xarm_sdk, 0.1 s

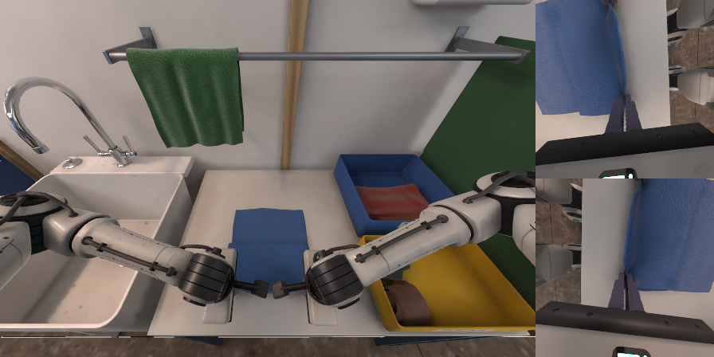R 282 -104 800, 18 0 -98, 98 -1 18, 5. L 285 93 801, 18 -1 -98, -98 1 -18, 5. Base. Head 0 45. Camera 151 0 1359, 71 0 -71, 0 -100 0
right.set_servo_cartesian([281.7, -104.3, 799.6, 169.8, -0.3, 89.5])
right.set_gripper_position(30)
left.set_servo_cartesian([284.5, 92.5, 801.3, -169.8, -0.6, -90.6])
left.set_gripper_position(36)
base.move(0.0, 0.0, 0.0)
head.move(0.0, 45.1)

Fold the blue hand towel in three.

right.set_servo_cartesian([284.1, -104.5, 798.6, 169.8, 0.1, 89.5])
right.set_gripper_position(32)
left.set_servo_cartesian([286.1, 94.6, 798.3, -170.0, -0.2, -90.5])
left.set_gripper_position(35)
head.move(0.1, 45.1)
